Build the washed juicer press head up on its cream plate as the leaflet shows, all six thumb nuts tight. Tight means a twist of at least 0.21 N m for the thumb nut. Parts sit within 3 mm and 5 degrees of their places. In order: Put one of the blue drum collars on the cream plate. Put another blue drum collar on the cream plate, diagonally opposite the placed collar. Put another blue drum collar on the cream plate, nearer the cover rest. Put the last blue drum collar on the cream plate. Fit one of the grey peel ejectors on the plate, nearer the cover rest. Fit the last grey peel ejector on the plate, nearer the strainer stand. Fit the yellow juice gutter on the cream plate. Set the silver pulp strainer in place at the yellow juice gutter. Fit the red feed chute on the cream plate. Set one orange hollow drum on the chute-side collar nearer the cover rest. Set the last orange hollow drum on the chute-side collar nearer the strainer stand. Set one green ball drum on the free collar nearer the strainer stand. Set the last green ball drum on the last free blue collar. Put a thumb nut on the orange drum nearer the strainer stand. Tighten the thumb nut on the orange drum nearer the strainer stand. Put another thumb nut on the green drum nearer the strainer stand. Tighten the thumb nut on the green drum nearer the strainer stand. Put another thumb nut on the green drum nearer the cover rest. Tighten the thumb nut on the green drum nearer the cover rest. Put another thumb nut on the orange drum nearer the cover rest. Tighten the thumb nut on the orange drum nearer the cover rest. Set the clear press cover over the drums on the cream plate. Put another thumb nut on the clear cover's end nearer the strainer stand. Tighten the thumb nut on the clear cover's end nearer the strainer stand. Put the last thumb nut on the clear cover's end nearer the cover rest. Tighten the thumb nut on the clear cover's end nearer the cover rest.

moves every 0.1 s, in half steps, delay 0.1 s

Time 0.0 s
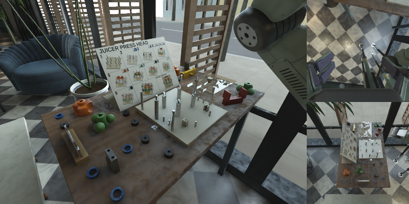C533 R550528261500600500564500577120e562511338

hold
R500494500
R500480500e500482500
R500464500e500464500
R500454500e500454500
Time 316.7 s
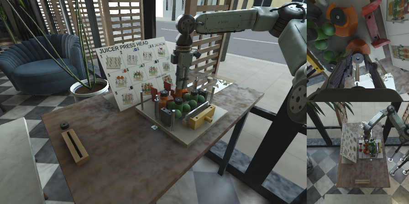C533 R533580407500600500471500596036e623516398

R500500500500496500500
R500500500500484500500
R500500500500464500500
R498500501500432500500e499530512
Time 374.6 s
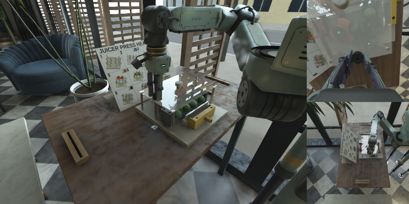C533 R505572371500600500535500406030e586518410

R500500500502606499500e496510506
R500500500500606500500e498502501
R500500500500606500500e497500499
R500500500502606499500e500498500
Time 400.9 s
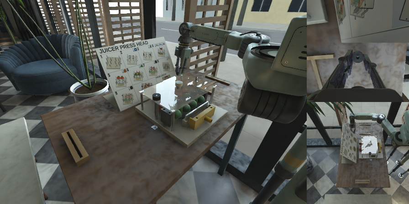C533 R543591476488599493444500583029e606540410

R503452477499460498500
R505462467497442499500
R507468462498430501500
R508474459500424500500e512472488
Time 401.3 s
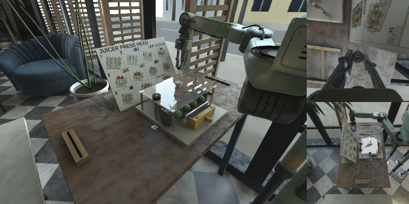C533 R544580471491599490424500564029e606535409

R508478459500424500500e510468489
R507480457497426499500e508466488
R509480456497424499500e511470486
R509482458500424500500
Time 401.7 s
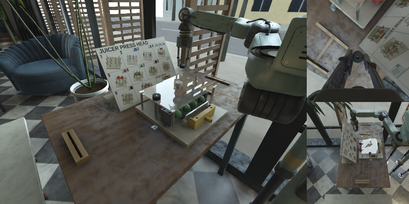C533 R545575462498599486401500512029e609528406

R508484459498424501500
R508484459498424501500e514472483
R506486460497426499500e515468480
R507486457499426498500
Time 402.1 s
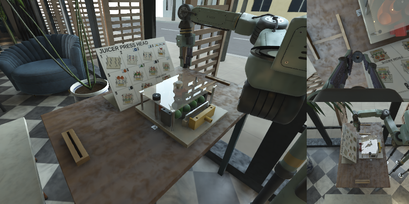C533 R547571453506599488410500456029e612524403

R508488459500424500500
R508488461498424501500
R506488460498424501500
R506490460498424501500e520478477
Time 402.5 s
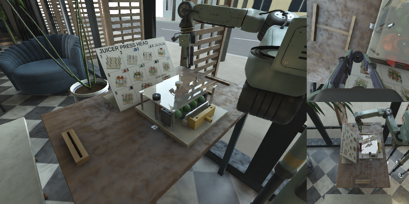C533 R549568444512599493448500415029e617522400

R508490459499426498500e523476474
R508490459499426498500e525498482
R506492460498424501500e526512486
R506494460498426501500
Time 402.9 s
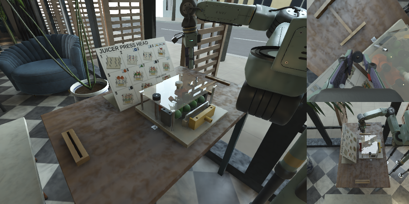C533 R550566435514599501503501400029e622520396

R506492460497426499500e530490473
R506494460497426499500e527488472
R508494459500424500500
R506496460500424500500e532516479
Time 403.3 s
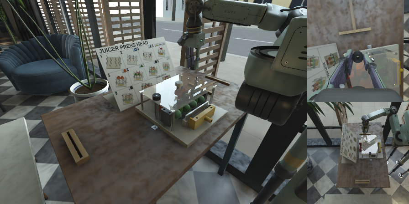C533 R551564426512599508556500417029e628519391

R506498460497426499500e530500473
R505502463497432499500e527506477
R505504467500438500500e526506475
R503506472498448501500e521500475
